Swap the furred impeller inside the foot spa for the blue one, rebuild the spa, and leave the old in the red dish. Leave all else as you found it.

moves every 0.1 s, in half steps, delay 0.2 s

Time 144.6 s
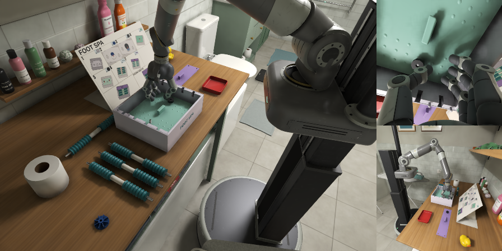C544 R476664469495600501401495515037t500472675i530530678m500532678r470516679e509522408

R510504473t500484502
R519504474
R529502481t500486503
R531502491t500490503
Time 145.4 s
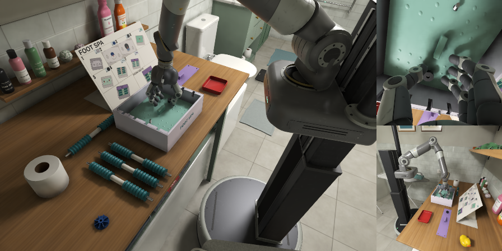C544 R483664462495600501401495516049t500460678i530530678m500532678r470516679e512518405

R514500522t500514496
R507498528t500512495
R502498531e496508509
R494498532e495510511
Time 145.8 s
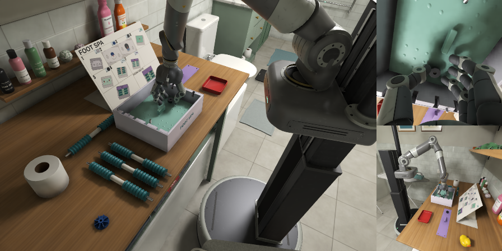C544 R486665464495600500401495516041t500468677i530530678m500532678r470516679e512517408

R486498527t500511496
R480498525t500510497
R476500520t500509498
R472500512t500504501
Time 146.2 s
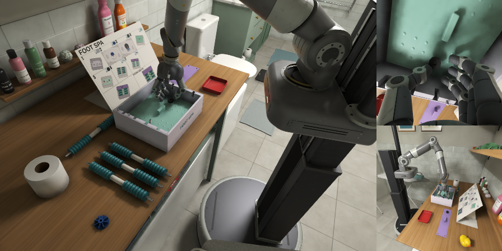C544 R486664470495600501401495516038t500471674i530530678m500532678r470516679e512518411

R472500502t500496504
R474500496t500491504
R477500491t500490502
R482500484t500487501
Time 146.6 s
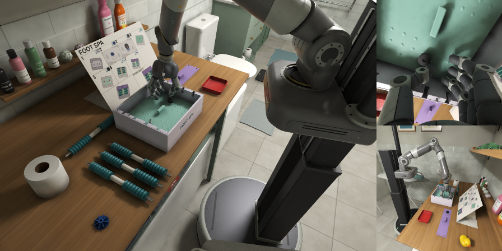C544 R480664472495600501401495516035t500474676i530530678m500532678r470516679e510522411

R485502477t500488500
R490502473t500488500
R500502470t500488500
R507502470t500489501
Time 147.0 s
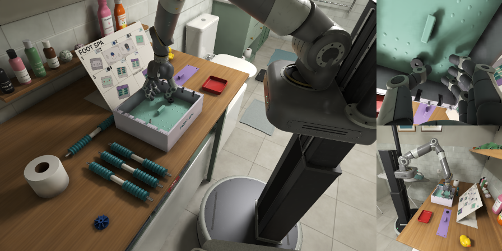C544 R475664469495600501401495515040t500469675i530530678m500532678r470516679e509522408

R514504473t500490502
R519504477t500492503
R527502483t500495503e504492488
R529502491t500500503
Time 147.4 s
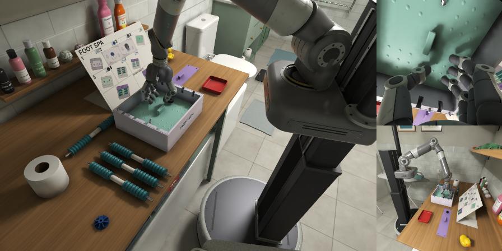C544 R477664462495600501401495516042t500467675i530530678m500532678r470516679e510520405

R530502500t500504502
R528500506t500508501
R522498514t500511499
R522500521t500511497
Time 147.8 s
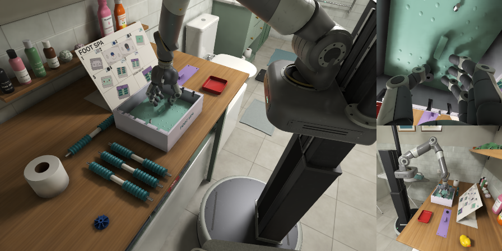C544 R483664461495600501401495516041t500468678i530530678m500532678r470516679e512518405

R524504525500500497500t500508496
R524506528501500496500t500502497
R516504519501498496500t500497497
Rt500494497
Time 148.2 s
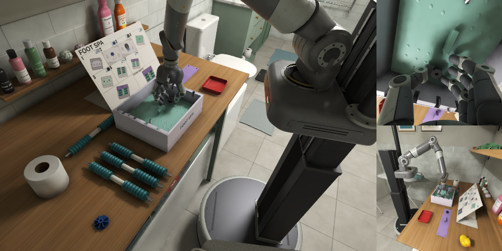C544 R488665464496600500401496516036t500473676i530530678m500532678r470516679e512517407

Rt500494499
Rt500497501
R499500504t500500502
R492498514500500503500
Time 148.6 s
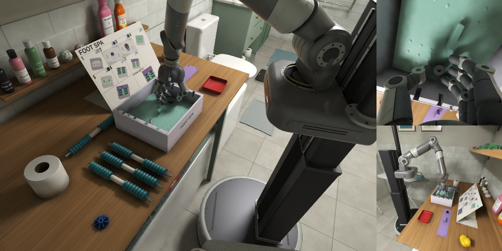C544 R489665466498600500401498516041t500468674i530530678m500532678r470516679e512518408

R485494524501500506500
R481494526
R482498521t500502500
R478500516t500503500
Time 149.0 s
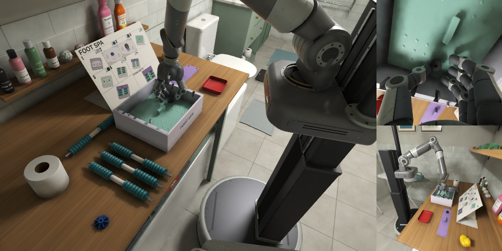C544 R486664470495600501401495516041t500468676i530530678m500532678r470516679e512518411

R476500512t500505500
R474500506t500506500
R474500496t500506500e492514487
R477500488t500502500e494510481
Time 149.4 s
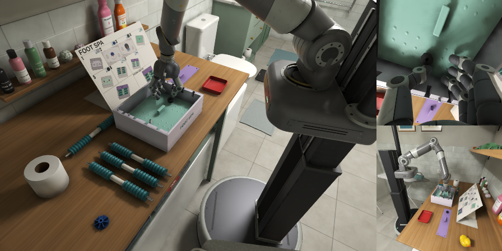C544 R482664473495600501401495515039t500470676i530530678m500532678r470516679e510520412

R480500483t500498500
R485500479t500492500
R491500479t500489500
R498500476t500487500
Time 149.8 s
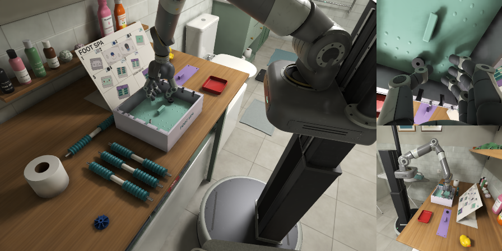C544 R477664470495600501401495515036t500473676i530530678m500532678r470516679e509523409

R504502474t500486501
R512502474t500486502
R519502477t500488503
R526502484t500493503
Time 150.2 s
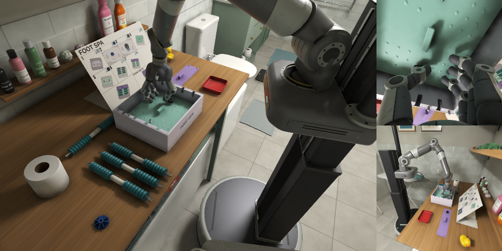C544 R475664465495600501401495515040t500469674i530530678m500532678r470516679e509522406

R530502492t500498503
R530502500t500506502
R528500506t500509501
R523500512t500513498
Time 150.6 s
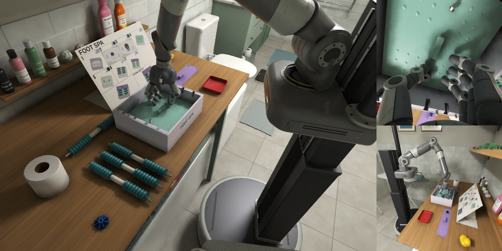C544 R481664461495600501401495516046t500463678i530530678m500532678r470516679e511518405

R520500520t500515496e501498513
R524504525500500497500t500511496e498504513
R526506526501500496500t500507496e498506513
R516504519t500503496e499504509
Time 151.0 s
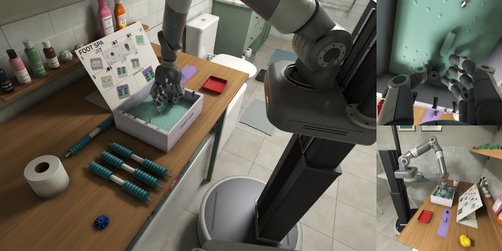C544 R486664463496600500401496516038t500471677i530530678m500532678r470516679e512517406

Rt500498497
Rt500492499
Rt500488501
Rt500494502
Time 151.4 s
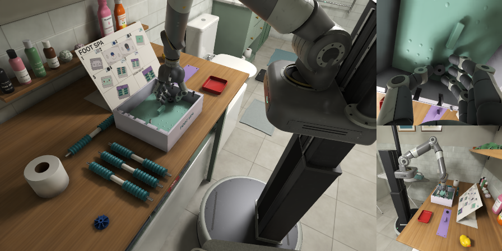C544 R489665466497600500401497516035t500474673i530530678m500532678r470516679e512518408

Rt500505502m500495501r500498499
Rt500507502m500490498r500500499
Rt500508501m500490497
Rm500490497
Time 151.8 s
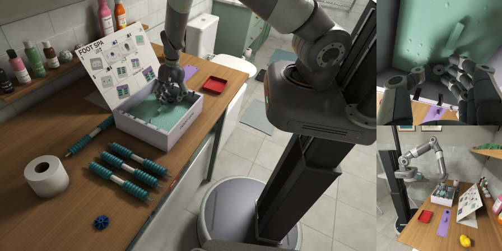C544 R489665466497600501401497516035t500470675i530530678m500529678r470515679e512518408

Rt500503500m500490496
Rt500503500m500490497
Rt500504500m500490497
Rt500507499m500490496
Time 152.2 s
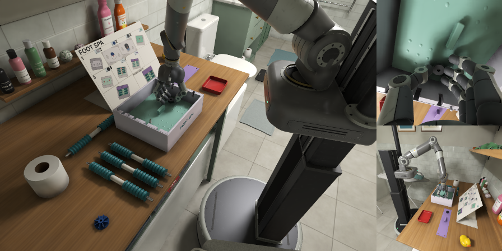C544 R489665466497600501401497516025t500473676i530530678m500521675r470516678e512518408

Rt500509498
Rt500510497
Rt500511497
hold
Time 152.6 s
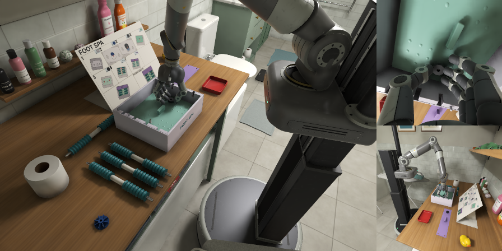C544 R489665466497600501401497516023t500474677i530530678m500520675r470516678e512518408

hold
R500498500
R500496500
R500494500
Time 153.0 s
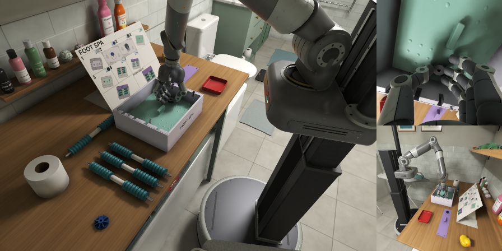C544 R489665466497600501401497516023t500475676i530530678m500521675r470516678e512518408

hold
R500498500
R500494500
R500480500
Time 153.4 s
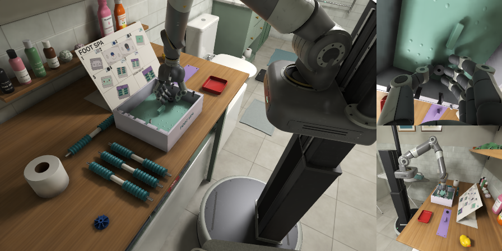C544 R489664466497600501401497516023t500476676i530530678m500521675r470516678e512517408

R500462500
R500436500
R500418500
R505426506498502499500e528462478
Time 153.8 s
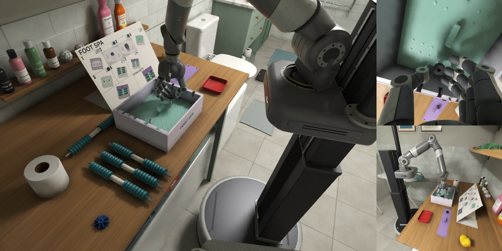C544 R489656466497600501401497516023t500476676i530530678m500522675r470516678e516512406

R513446517498506499500
R531462545500514497500
R553474576500524497500
R569494595497530498500
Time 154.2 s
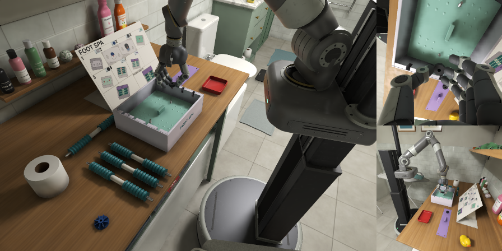C544 R492642470497600501402497521023t500476676i530530678m500522675r470516678e521505404

R573518600497532498500e483526574
R562550588498528499500e473546574
R546576566500520500500e471558573
R529598541500512500500
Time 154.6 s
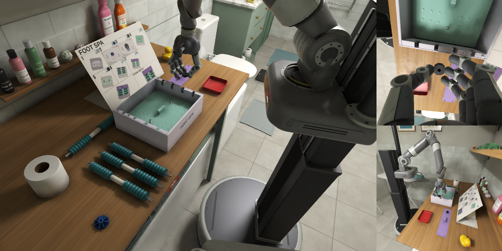C544 R506644489499600499409499541023t500476676i530530678m500522675r470516678e520507416

R516606519501506498500
R504592505
R498568499502500501500
R500536497
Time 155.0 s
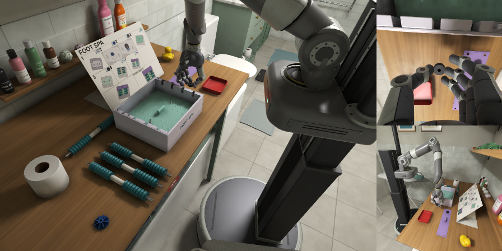C544 R512666497500600498413501549023t500476676i530530678m500522675r470516678e513522431

hold
hold
R500500497502500501500
Re498502493
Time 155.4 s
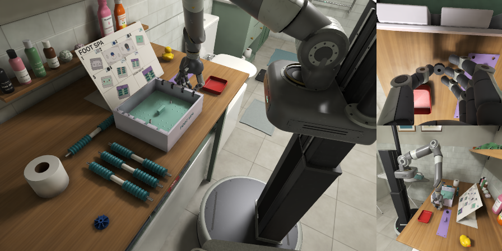C544 R512672497499600499413500549023t500476676i530530678m500522675r470516678e512527435

hold
hold
R500508500498500499500
R501518498498500496500
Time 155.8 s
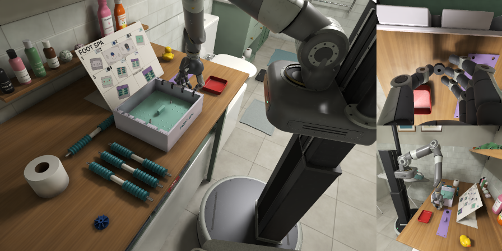C544 R512673497499600499413499549023t500476676i530530678m500522675r470516678e511528434

R501524498
R500522500
R500512500
hold
